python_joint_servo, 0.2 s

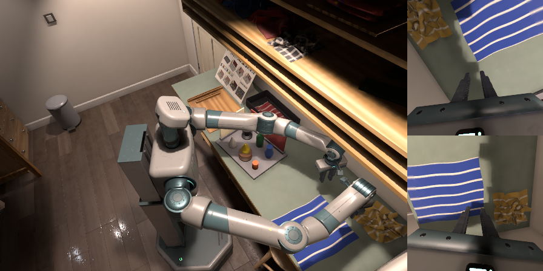R joints 85 24 -79 57 79 -91 -66, 804 -233 141, 9 1 -100, 99 14 9, 31. L joints 84 -2 -72 46 69 -95 -36, 777 -31 142, 8 2 -100, -99 -14 -8, 31. Torso joints 649. Base. Camera 269 -699 1318, -7 66 -75, 99 -2 -11
right.servo_j([1.491, 0.416, -1.377, 0.991, 1.380, -1.582, -1.153])
right.gripper.move(0.031)
left.servo_j([1.458, -0.042, -1.264, 0.807, 1.198, -1.660, -0.630])
left.gripper.move(0.031)
torso.move(0.649)
base.move(0.000, 0.000, 0.000)

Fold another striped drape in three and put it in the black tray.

right.servo_j([1.492, 0.413, -1.379, 0.989, 1.379, -1.583, -1.152])
left.servo_j([1.457, -0.038, -1.263, 0.810, 1.199, -1.659, -0.630])
base.move(0.003, -0.013, -0.006)
